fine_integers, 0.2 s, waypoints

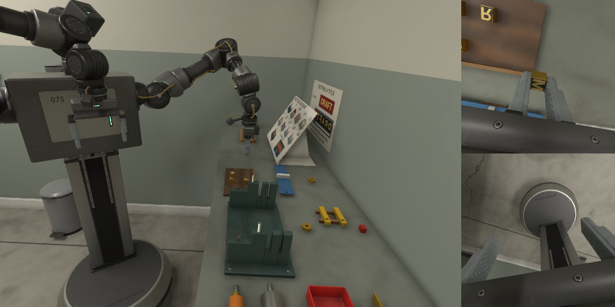R 315 32 253, 0 0 -100, 0 -100 0, 110. L 278 592 101, 0 0 -100, -82 57 0, 20. Base. Camera 1066 -3 517, -77 50 -41, 53 85 4
31499,3194,25296,31409,-1,-22,11000,27788,59231,10089,-14518,27841,-45,2004,0,0,0

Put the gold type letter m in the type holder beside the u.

31515,3112,25300,31415,-4,-6,11000,23511,62204,10362,-12038,29005,-51,3,-11,-10,3
